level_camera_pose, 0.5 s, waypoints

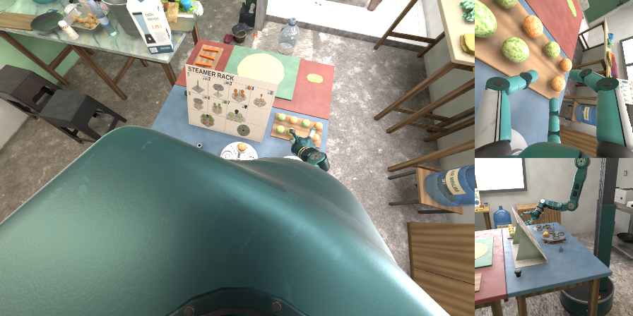R 344 715 373, 46 52 72, 87 -42 -26, 61, tips 0 -38 153, 33 19 152, -34 20 153. Base. Head 37 70. Camera 793, 0 94 35, 100 0 0
R586679343546552572587458474061t500500500i500500500m500500500 B500500500 E500500

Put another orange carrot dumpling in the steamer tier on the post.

R600683346546553571587458475060i500499500m501500500
